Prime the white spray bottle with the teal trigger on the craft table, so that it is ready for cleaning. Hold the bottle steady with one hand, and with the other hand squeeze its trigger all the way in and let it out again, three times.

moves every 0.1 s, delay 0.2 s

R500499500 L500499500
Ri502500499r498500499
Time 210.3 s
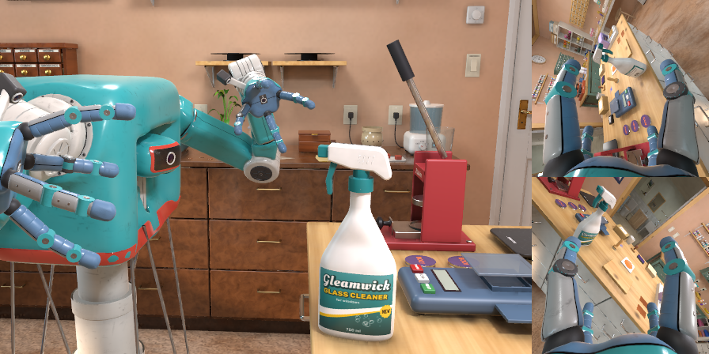C513 R461530370593528525525504403126t500427623i572500623m500572623r428500623e384578378 L504527499527537411406532485126t500573623i573500623m500427623r427500623e497563590

Ri509500496r491500496
Ri512500494r488500494
Ri520500488r480500488
hold
Ri512500491r488500491
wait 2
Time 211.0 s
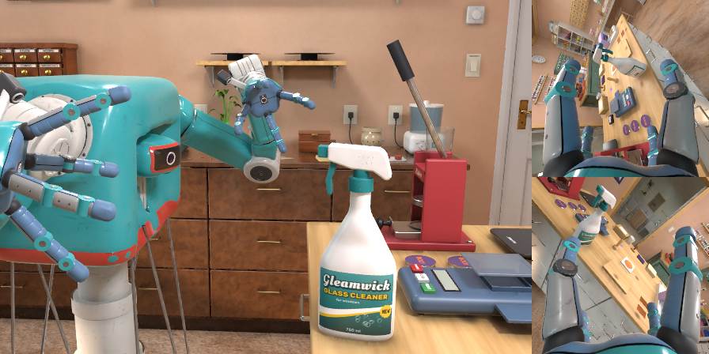C513 R461530370593528525525504403126t500427623i590500613m500572623r410500613e384578378 L504527499527537411406532485126t500573623i573500623m500427623r427500623e497563590

Rt500501500i502500498m500499500r498500498
R503497503503502502500t500505500m500495500 L500501496501500499500
R508496506508504505500 L501503492502500499500
R515494509513506509500t500505500m500496500 L502506486503501498500
R521492512517508512500t500503501m500496501 L504509481504501497500
R525491515521509514500t500511502i500500499m500483503r500500499 L504511478504500497500
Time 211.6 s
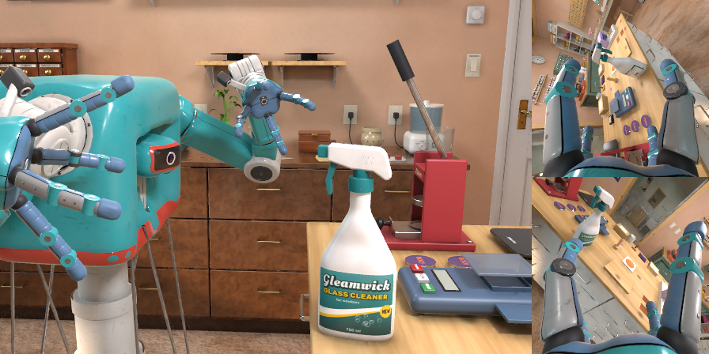C513 R463529371592530524522511403123t500431623i594500611m500568624r406500611e384576376 L505528497527538412407533485126t500573623i573500623m500427623r427500623e498563589

R527491516523510515500t500501501i502500498m500496501r498500498 L504511477505500497500
R527491516523510516500t500508502i501500499m500486502r499500499 L505511476505501497500
R527491516523511516500t500495498m500508497 L505511475505501497500
R527491516523511516500 L505511475505501497500
R527493516523511516500 L506511476505500496500
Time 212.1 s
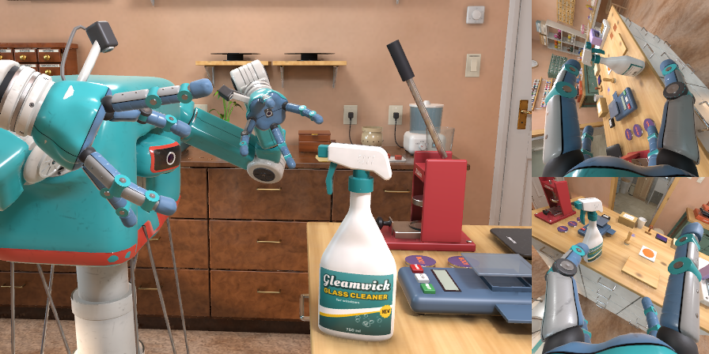C513 R476526379585547523497549413107t500438625i592500612m500558626r408500612e384556362 L507534485528544415408539490126t500573623i573500623m500427623r427500623e501562581

R527494517524511515500t500498499i503500497m500505499r497500497e519456485 L505511476505500496500
R527494517524511515500 L505510475505501497500
R527494516523511516500 L505510475505501497500
R527495516523511516500 L506510475505501497500
R527497517523511515500 L506509475505501497500
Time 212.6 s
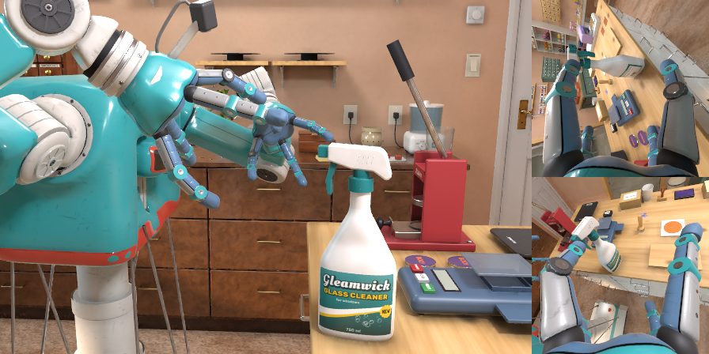C513 R491523389573561530461574446118t500434623i592500612m500566623r408500612e396530351 L511541471530551419411546495126t500573623i573500623m500427623r427500623e504559570

R527498517523511515500 L506509475505500496500
R526499517523511515500 L506509475505500496500
R526500517522510515500 L506508475505501497500
R524501516521510515500 L506507476505501497500
R522502515520510514500 L506507478505500497500
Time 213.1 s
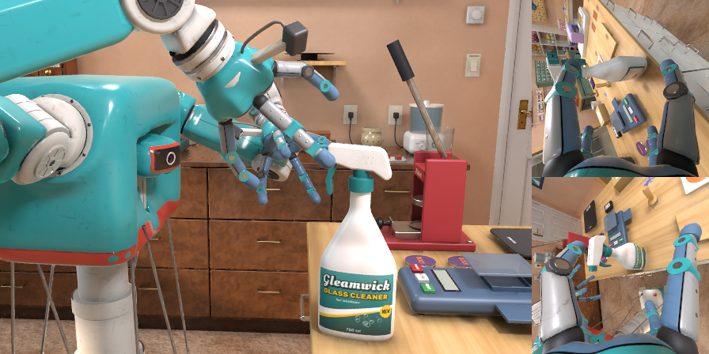C513 R506522399561566544430571490118t500434623i592500613m500566623r408500613e410511351 L515548457533556424414551501126t500573623i573500623m500427623r427500623e505555558

R519502513517508511500 L504505481504500497500
R514502510513506508500 L503503485503501498500
R509501507509504506500 L502502490
R506500505506503503500 L501500493501500499500
R502500503503502501500 L501499497
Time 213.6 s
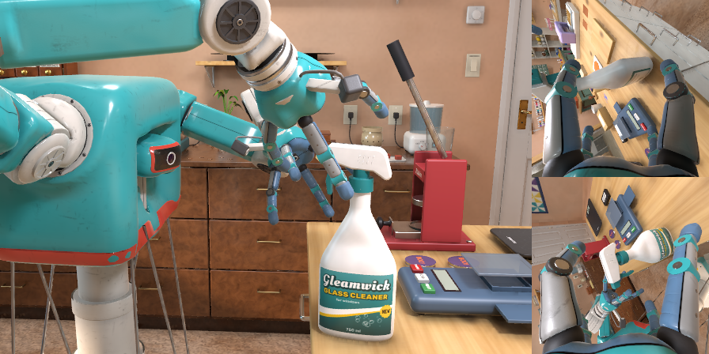C513 R517523407552563557416548524118t500434623i592500613m500566623r408500613e421498354 L518552446535561429417555507126t500573623i573500623m500427623r427500623e505551548

hold
L499499500
hold
hold
hold
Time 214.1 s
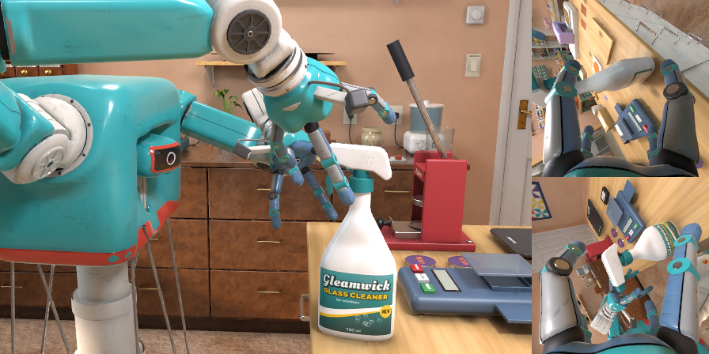C513 R519524409552562559415544529118t500434623i592500613m500566623r408500613e423497355 L519552444535562430417556507126t500573623i573500623m500427623r427500623e505550547

R499497500 L499498501
R498497500 L498497501
hold
hold
hold
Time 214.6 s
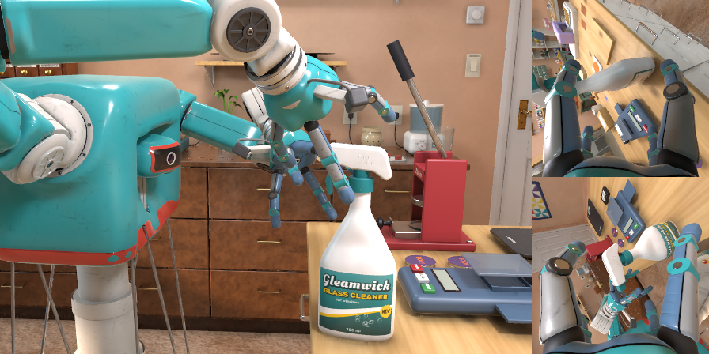C513 R519523408552562559415544529118t500434623i592500613m500566623r408500613e423497355 L519552445535562430417556507126t500573623i573500623m500427623r427500623e505550547

R501501503 L501502496
R503504506 L503506491
R505508509501499501500 L506510486
R508511512 L508514481
R510513514 L510517478
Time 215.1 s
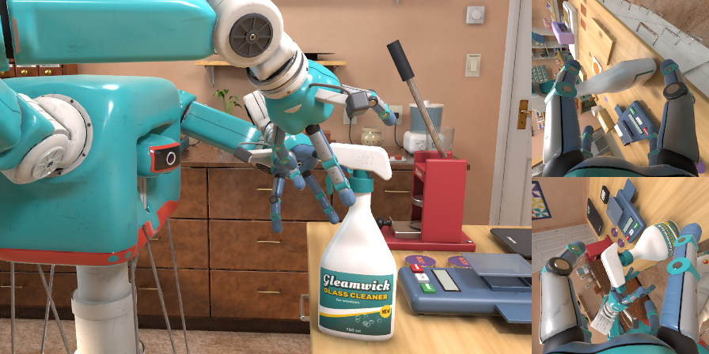C513 R520525410552562560415544529118t500434623i592500613m500566623r408500613e424496355 L520554442535562430417556507126t500573623i573500623m500427623r427500623e505550545

R510515515500499500500 L510518477
R510514515 L509517478
R510512513501499500500 L509516479
R508510511 L508514482
R507507509 L506511486
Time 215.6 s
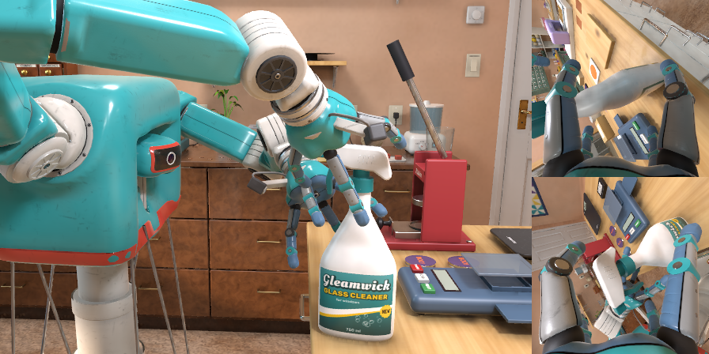C513 R526533418550561561414543528118t500434623i592500613m500566623r408500613e431491359 L526564430535562430417556508126t500573623i573500623m500427623r427500623e501552537

R504504507500500500500 L503506491
R502502504 L501503494
R501501502 L501501497
hold
hold
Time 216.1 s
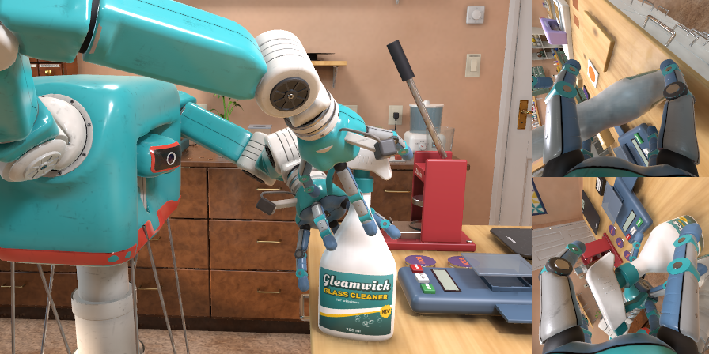C513 R529537422550561562414542528118t500434623i592500613m500566623r408500613e437489361 L528569424535562430418556508126t500573623i573500623m500427623r427500623e498552531

hold
Rt500505500i505500496m500495500r495500496 Lt500492500i491500500m500509500r509500500
Lt500488500i488500500m500512500r512500500
Rt500503500m500498500 Lt500489500i489500500m500511500r511500500
Rt500504501i502500498m500495501r498500498 Lt500491499i490500499m500510499r510500499
Rt500501500i501500499m500499500r499500499 Lt500494500i489500500m500511500r511500500
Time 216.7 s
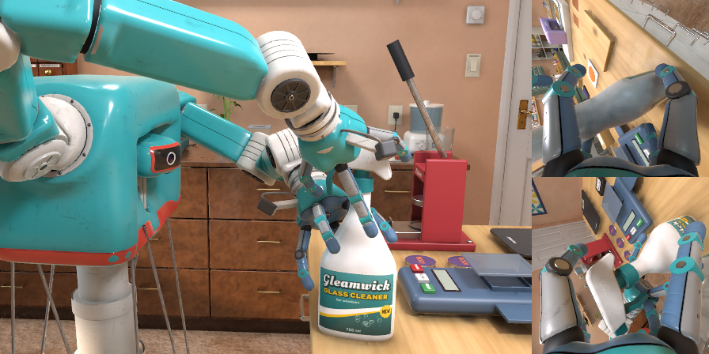C513 R529537422550561562414542528110t500438623i595500610m500562623r405500610e437489362 L529569424535562430418556508113t500564623i563500624m500437624r437500624e498552531

Rt500502501m500494501 Lt500495500i489500500m500499500r511500500
Rt500499500m500501500 Lt500495500i488500500r512500500
Ri502500498r498500498 Lt500506500i488500500r512500500
Rm500502499 Li488500500m500499500r512500500
Rm500501499 Li488500500r512500500
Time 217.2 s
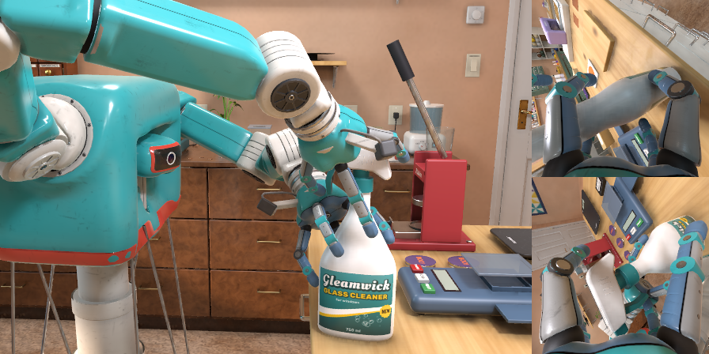C513 R529537422550561562414542528105t500440624i595500610m500559624r405500610e437489362 L529569424535562430417556508104t500556623i548500623m500438623r452500623e498552531

Li488500500r512500500
Lt500501500i488500500r499500500
Lt500490500i496500499m500505501r504500499
Lt500485500i490500497m500513502r512500497
Lt500481500i484500494m500520501r520500495
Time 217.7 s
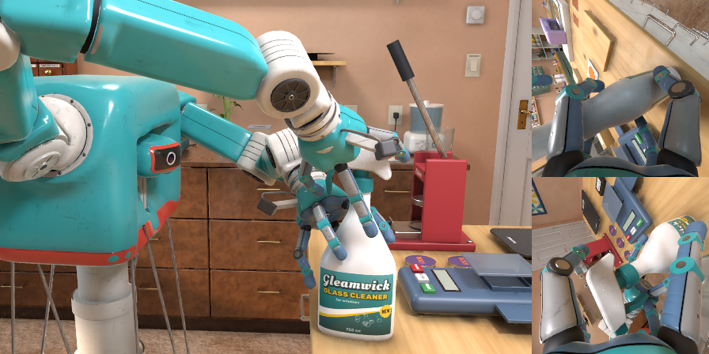C513 R529537422550561562414542528107t500439624i594500610m500560623r406500610e437489362 L529569424535562430418556508112t500563623i537500624m500438623r459500624e498552531

Li482500495m500520501r520500495
L499499500m500520501
Li483500495
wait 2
Rt500509500i502500498m500491500
Rt500512500m500488500
Rm500488500
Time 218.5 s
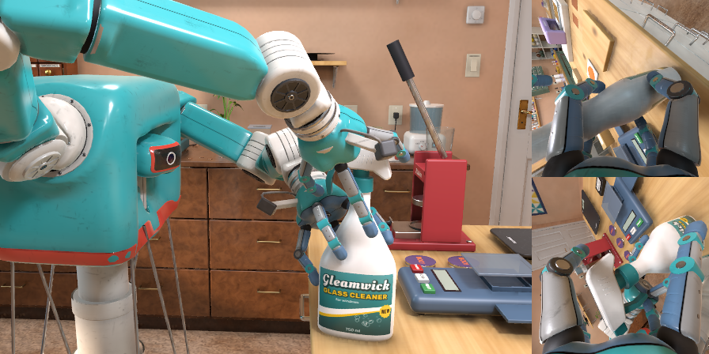C513 R529537422550561562414542528107t500439624i594500610m500560623r406500610e437489362 L529569424536562430417556508100t500554623i536500623m500440624r461500623e498551531

Rt500506499m500499500
Rt500504499m500501500
Rt500504500
Rt500506500
Rt500507500
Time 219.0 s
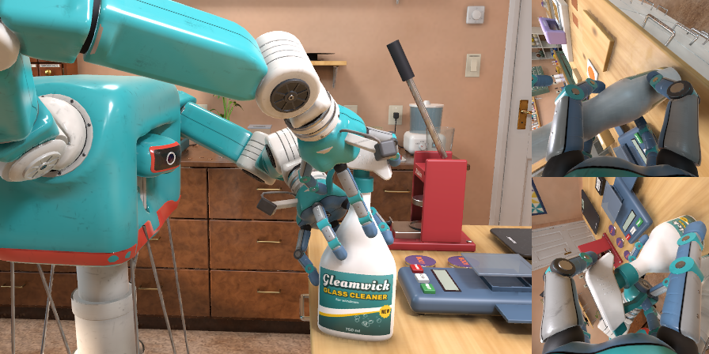C513 R529537422550561562414542528088t500452623i594500611m500554623r406500610e437489362 L529569424536562430417556508100t500554623i536500623m500440624r461500623e498551531

Rt500505500i501500499m500482500r499500499
Rt500516497i499500501m500464495r502500501
Rt500526493i496500503m500451487r504500503
Ri495500504m500456488r505500504
Rt500533489i494500504m500459485r504500503
Rt500535488i495500504m500461484r503500502 L500499500499500500500i483499495m501519501r518499496
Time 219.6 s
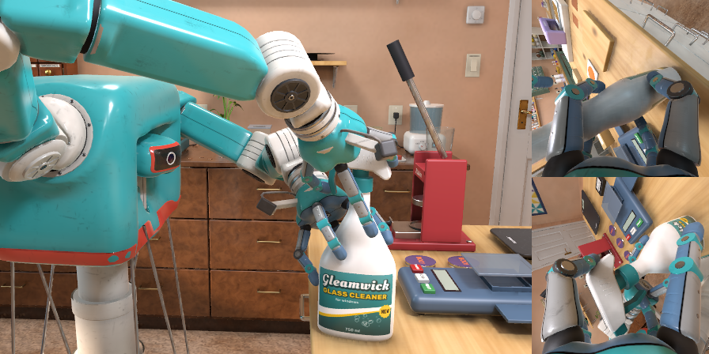C513 R529537422550561562414542528075t500456623i592500612m500545623r409500613e437489362 L528569424535562430418556508100t500554623i536500623m500440624r461500623e498551531

Ri495500504
Rt500533489i495500503
Rt500531489i498500501m500459483r499500499 Li483499495m501519501r518499496
Rt500517497i501500500m500477495r499500499 Li483499495m501519501r518499496
Rt500499500i503500498m500499500 Li483499495m501519501r518499496
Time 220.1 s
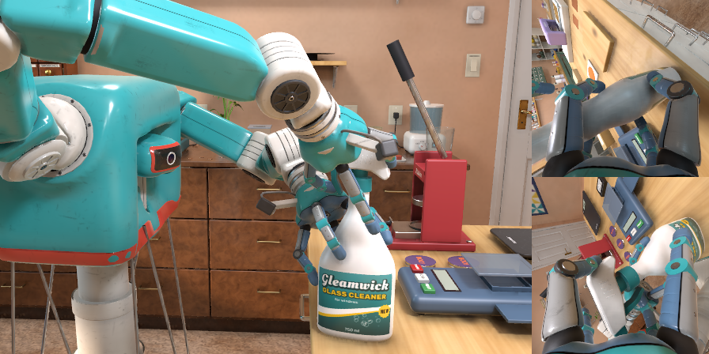C513 R529537422550561561414543528070t500459623i585500618m500543623r417500619e437489362 L528569424535562430418556508100t500554623i536500623m500440624r461500623e498551531

Rt500499500m500501500 Li483499495m501519501r518499496
Rt500498500m500501500 Li483498495m501519501r518498496
Rt500499500m500499500r496500498 Li483498495m501519501r518498496
Rt500495500i506500496m500502500r494500496 Li483498495m501519501r518498496
Rt500491500m500505500r490500494 Li483498495m501519501r518498496
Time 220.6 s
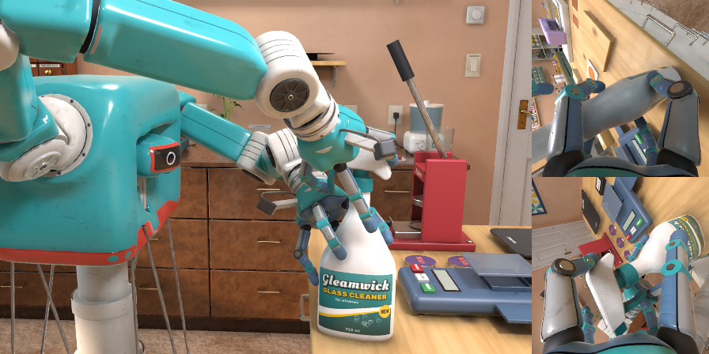C513 R528537422549561562414542528083t500453623i583500619m500550623r420500621e437489362 L528569424535562430418556508100t500554623i536500623m500440624r461500623e498551531

Rt500491500i511500492r489500492 Li483498495m501519501r518498496
Rt500496500i508500494m500503500r490500493 Li483498495m501519501r518498496
Ri504500497m500501500r493500494 Li483498495m502518501r518498496
Ri504500497m500499500 Li483498495m502518501r518498496
Ri503500497r497500497 Li483498495m502518501r518498496
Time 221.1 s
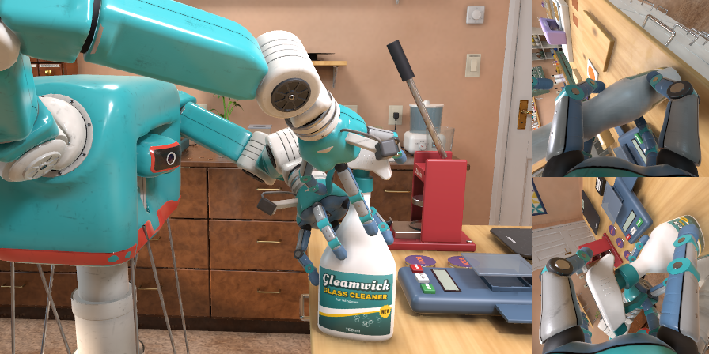C513 R529537422550561562414542528098t500444623i591500613m500556623r409500613e437489362 L529569424535562430417556508100t500554623i536500623m500440624r461500623e498551531

Rr498500498 Li483498495m502518501r518498496
Ri503500497 Li483498495m502518501r518498496
Li483498496m502518501r518498496
Rt500508500m500492500 Li483498496m502518501r518498496
Rt500512500m500488500 Li483498496m502518501r518498496
Rm500499500 Li483498495m502518501r518498496
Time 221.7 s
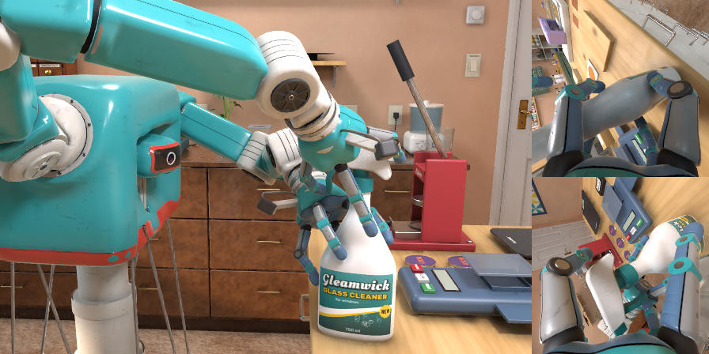C513 R529537422550561562414542528097t500445623i593500612m500555623r404500609e437489362 L529569424535562430418556508100t500554623i536500623m500440624r461500623e498551531

Rt500507500m500502500 Li483498495m502518501r518498496
Rt500499500i503500497m500490500r500500501 Li483498495m502518501r518498496
Rt500510499i501500499m500469496r503500503 Li483497495m502518501r518497496
Rt500522495i498500502m500454488r505500504 Li483497495m502518501r518497496
Rt500527494i496500503m500454487r507500506 Li483497495m502519501r518497496
Rt500533490i495500504m500457484r507500505 Li483497495m502518501r518497496
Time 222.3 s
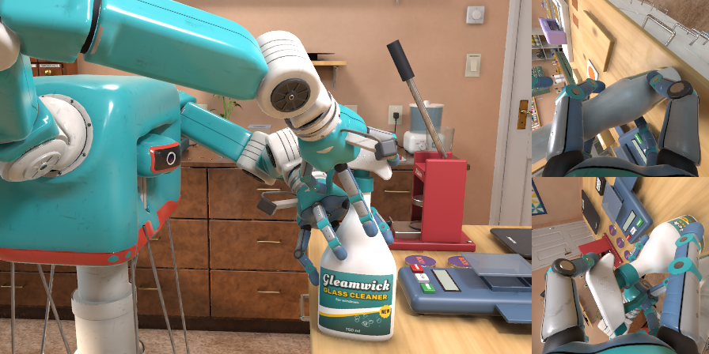C513 R529537422549561562414542528085t500453623i593500612m500552623r404500609e437489362 L529569424535562430418556508100t500554623i536500623m500440624r462500623e498551531

Rt500534488m500460483r505500503 Li483497495m502518501r518497496
Ri495500503m500460483r504500502 Li483497495m502518501r517497496
Rt500533489i497500502r505500503 Li483497495m502518501r517497496
Rt500531490m500459482r506500503 Li483497495m502518501r517497496
Rt500516497i501500500m500477494r502500501 Li483497495m502518501r517497496
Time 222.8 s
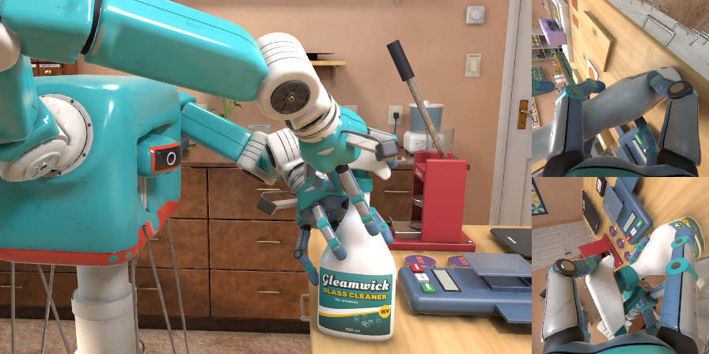C513 R529537422550561561414543528070t500458622i587500616m500541623r414500617e437489362 L528569424535562430418556508100t500554623i536500623m500440624r461500623e498551531

Rt500499500i501500499m500499500r497500498 Li483497495m502519501r517497496
Rt500498500m500501500 Li483497495m502519501r517497496
Rt500498500m500501500r497500498 Li483497495m502519501r517497496
Rt500499500m500499500 Li483497495m502519500r517497496
Rt500495500m500502500r497500498 Li483497495m502519500r517497496
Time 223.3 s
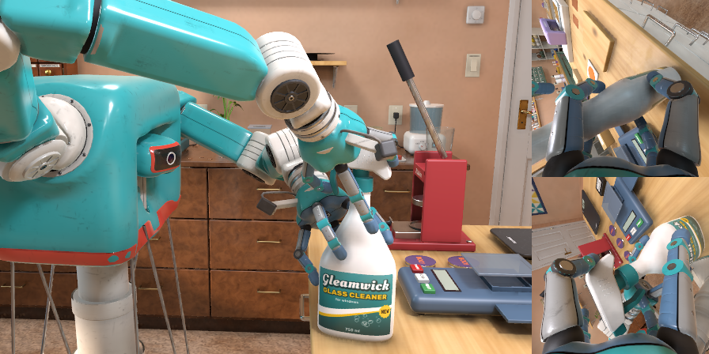C513 R529537422550561562414542527080t500454623i584500618m500548623r416500617e437489362 L529569424535562430418556508100t500554623i536500623m500440624r462500623e498551531

Rt500491500i510500493m500505500r494500496 Li483497495m503519500r517497496
Rt500491500i509500493m500504500r491500494 Li483497495m503519501r517497496
Rt500496500i508500494m500503500 Lt500489500i483497495m503519501r517497496
Rt500500501i508500494m500502500r495500496 Li483497495m503519501r517497496
Rt500502500i507500494m500499500r497500498 Li483497495m503519501r517497496
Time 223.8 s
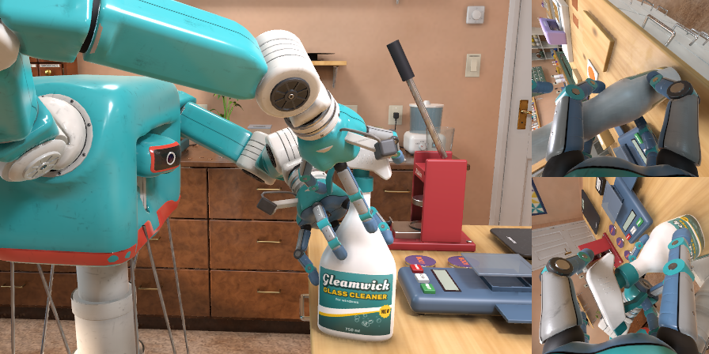C513 R529537422549561562414542528096t500445623i587500616m500555623r410500613e437489362 L529569424535562430417556508100t500554623i536500623m500440623r462500623e498551531

Li483497495m503519501r517497496
Rr498500498 Li483497495m503519501r517497497
Li483497495m503519501r517497497
Li483497495m503519501r517497497
Rt500507500m500491500 Li483497495m503519501r517497496
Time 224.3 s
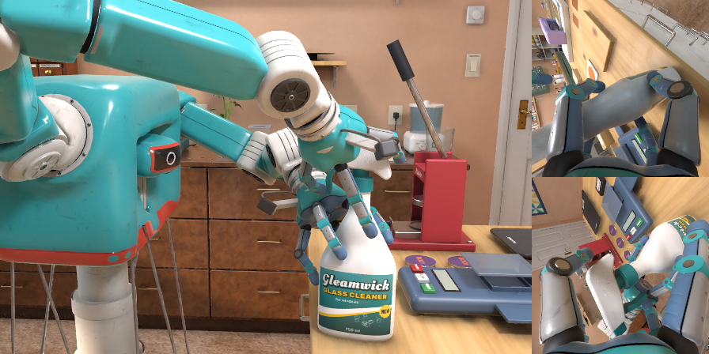C513 R529537422550561562414542528096t500445623i596500609m500555623r404500609e437489362 L529569424535562430417556508100t500554623i536500623m500440623r462500623e498551531

Rt500511500m500488500 Li483497495m503519501r517497496
Rm500499500 Li483497495m503519501r516497496
Rt500507500m500502500 Li483497495m503519501r516497496
Rt500504500i498500502m500482499r502500502 Li483497495m503519501r516497496
Rt500515498i496500503m500463493r505500504 Li483497495m503519501r516497497
Rt500525494i495500504m500450485 Lt500490500i483497495m503519501r516497497
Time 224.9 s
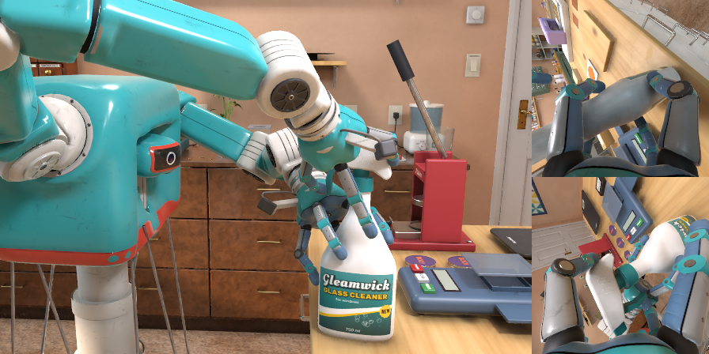C513 R529537422550561562414542528087t500454623i596500608m500555623r404500608e437489362 L529569424535562430417556508100t500554623i536500623m500440623r462500623e498551531

Rt500526494i495500504m500456487r505500504 Li483497495m503519501r516496497
Rt500533490i495500504m500458484r505500504 Li483496495m503519500r516496496
Rt500534489i495500504r505500504 Li483496495m503519500r516496496
Ri494500504m500461483r506500504 Li483496495m503519500r516496496
Ri494500504m500459482r506500504 Li483496495m503519501r516496497
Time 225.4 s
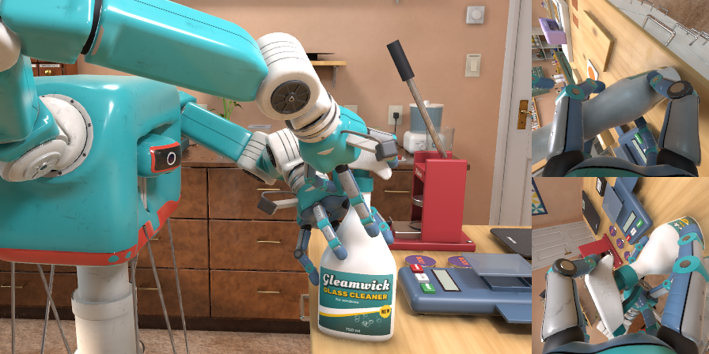C513 R529537422550561561414543528070t500457623i590500614m500541623r410500614e437489362 L529569424535562430417556508100t500554623i536500623m500441623r462500623e498551531

Ri494500504r506500504 Li483496495m503519501r516496497
Rt500517497i499500501m500477495r501500501 Li483496495m503519501r516496497
Rt500500501i503500498m500500501r497500498 Li483496495m503519501r516496497
Rt500498500m500501500 Li483496495m503519501r516496497
Rt500498500m500501500 Li483496495m503519501r516496496
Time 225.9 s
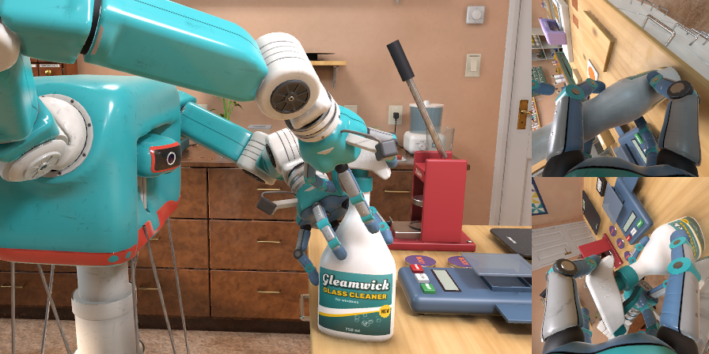C513 R529537422550561561414543527071t500457623i584500618m500542624r416500618e437489362 L529569424535562430418556508100t500554623i536500623m500441623r462500623e498551531

Rt500499499m500498499 Li483496495m503519501r516496496
Rt500495500i503500498m500502500r497500498 Li484496496m503519501r516496497
Rt500491500i506500496m500505500r494500495 Li484496496m503520501r516496497
Rt500490500i507500494m500505500r493500494 Li484496496m503520501r516496497
Rt500496500i506500495r493500495 Li482496495m503520501r516496497
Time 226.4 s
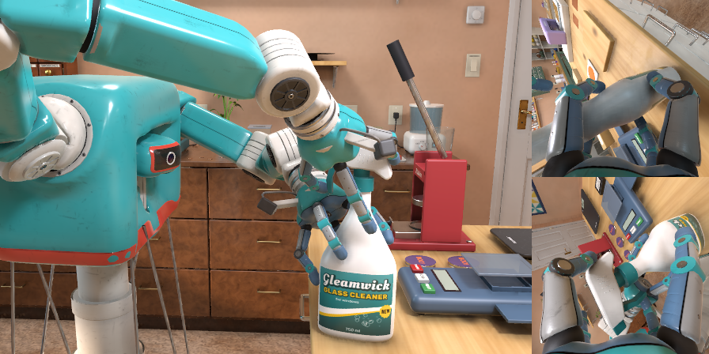C513 R528537422549561562413542528089t500450623i588500615m500552623r412500615e437489362 L529569424535562430417556508100t500554623i536500623m500440623r462500623e498551531

R499499500t500501500i503500497r495500496 Li483496495m503520501r516496497
Ri502500498m500499500 Li483496495m503519500r516496496
Ri504500496 Li483496495m503519500r516496496
Rr499500499 Li483496495m503519500r516496496
Li483496495m503519501r516496497
Li483496495m503519501r516496497
R498497499t500491500m500509500 Lt500495500i491498498m502510501r508498499
R496495496t500482500m500517500 Lt500501500i500500501m500501500r501500500
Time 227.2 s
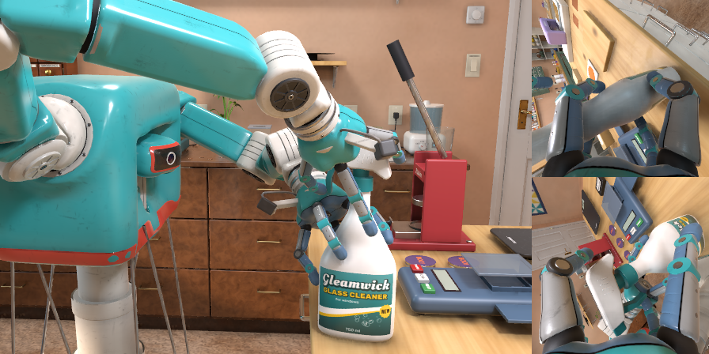C513 R529537422550561562414542528096t500445623i592500612m500555623r404500609e437489362 L529569424535562430417556508100t500554623i536500623m500440623r462500623e498551531

R494492493t500484500 Lt500502500i501500500m500499500r498500500
R491489490 Lt500503500i502500500m500497500r497500500
R487485487t500497500 Lt500503500i503500499m500496500r496500500
R482482484 Lt500506500i511500499m500492500r488500500
R478482484 L498496503t500514500i530500498m500490500r475500500
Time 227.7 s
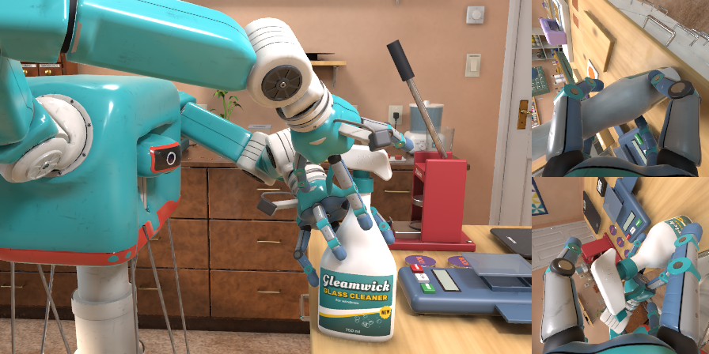C513 R526533418550561562414542528126t500428623i592500612m500572623r404500608e433490360 L529569424535562430417556508105t500557623i539500624m500438623r460500623e498551531

R474483485 L495492507t500513500i531500499r473500500
R471484488 L493487514t500509500i524500499r477500499e507499513
R469486490 L489482521t500504500r488500499e510499519
R468489493e475524493 L485480527e510501522
R466491495501500501500 L483479531e509502524
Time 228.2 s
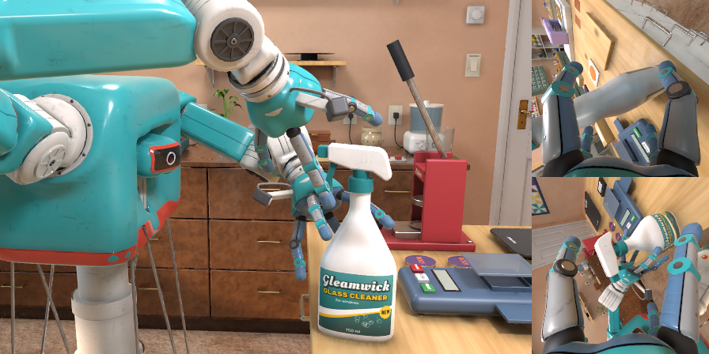C513 R512524410550561561414543528126t500427623i592500612m500572623r404500608e420500353 L526566428535561430418556507126t500571623i571500623m500427623r430500623e500552534

R467492496 L482480533
R468493498 L481482534
R472495499 L482485533
R477496499 L483488531
R483496499 L485491525
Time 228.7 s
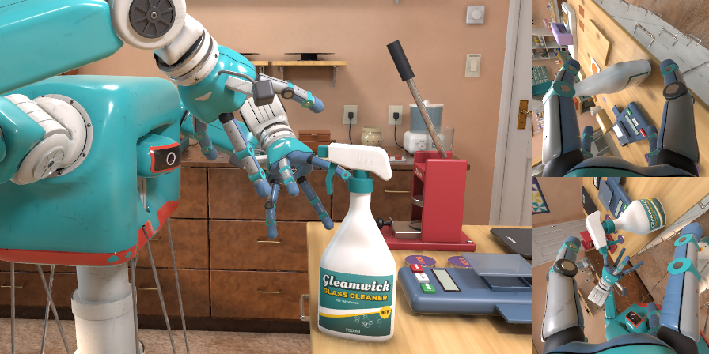C513 R495521407550561562414542528126t500427623i592500612m500572623r404500608e407514350 L516555446535561429417556507126t500573623i573500623m500427623r427500623e504553547

R488497500 L489495516
R493498500 L494497509
R497499500
hold
hold
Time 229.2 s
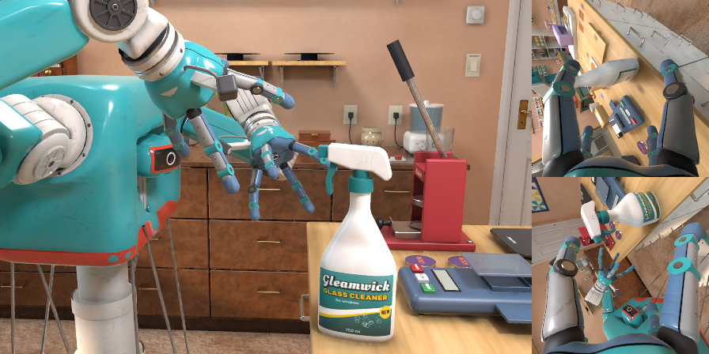C513 R488520406550561561414542528126t500427623i592500612m500572623r404500608e402521350 L510552456535561429417556507126t500573623i573500623m500427623r427500623e505554555

hold
hold
hold
hold
hold
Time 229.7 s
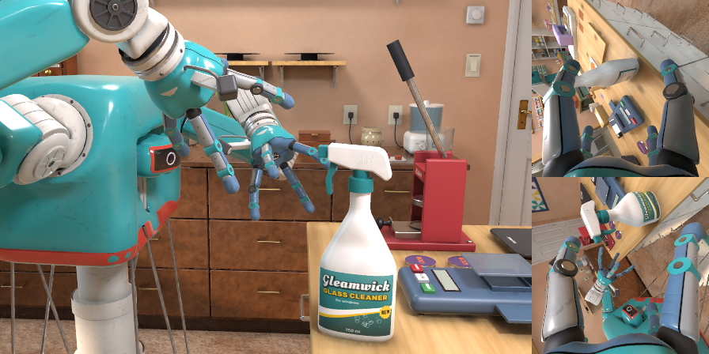C513 R488520407549561562414542528126t500427623i592500612m500572623r404500608e402521350 L510552456535562429417556507126t500573623i573500623m500427623r427500623e505554555

hold
hold
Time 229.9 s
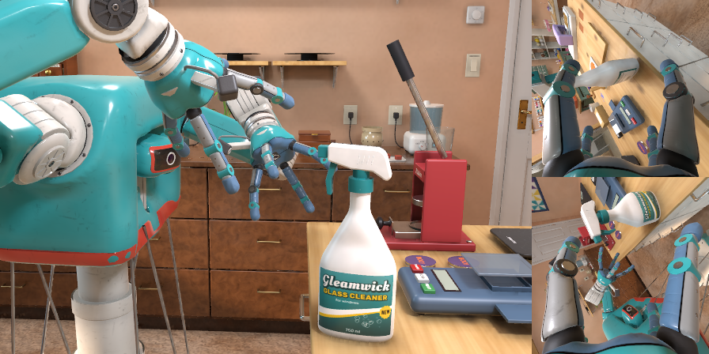C513 R488520407549561562414542528126t500427623i592500612m500572623r404500608e402520350 L511552456535562429417556507126t500573623i573500623m500427623r427500623e505554555

hold
Ri502500498
hold
hold
Ri502500498
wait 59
Ri504500497
hold
hold
Ri503500497
Ri503500497
Ri503500497
Ri502500498
hold
hold
Ri502500498
Ri502500498
Ri502500498
Ri502500498
hold
hold
Ri504500497
hold
hold
Ri503500497
Ri503500497
Ri503500497
Ri502500498
hold
hold
Ri504500496
hold
hold
hold
hold
hold
hold
hold
hold
hold
hold
hold
hold
hold
hold
hold
hold
hold
hold
hold
hold
hold
hold
hold
hold
hold
hold
hold
hold
hold
hold
hold
hold
hold
hold
Ri502500498
hold
hold
Ri502500498
done
